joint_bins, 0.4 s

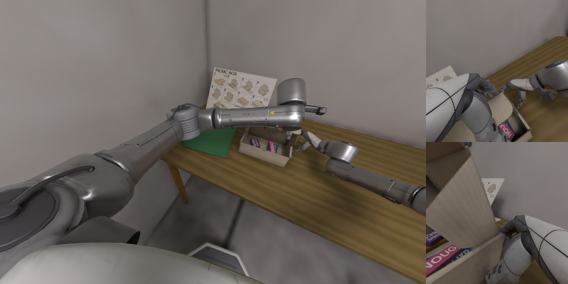R joints 52 55 -82 75 22 8 87, 763 -240 849, 14 55 -82, 93 22 31, 65, tips 12 10 134, 25 91 136, 6 91 135, -12 92 131. L joints 71 15 -61 94 40 -79 74, 657 -173 1029, -5 -20 -98, -96 28 -1, 87, tips 10 0 134, 25 -103 135, 7 -103 135, -12 -103 132. Torso joints 742. Base. Head 17 47. Camera 132 20 1440, 65 20 -74, 29 -96 0

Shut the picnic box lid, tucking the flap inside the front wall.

128 128 128 129 128 128 128 159 128 128 128 128 128 128 128 128 128 128 128 128 111 132 108 144 82 141 143 214 128 128 128 128 129 128 128 128 128 128 128 128 128 128 128 128 128 128
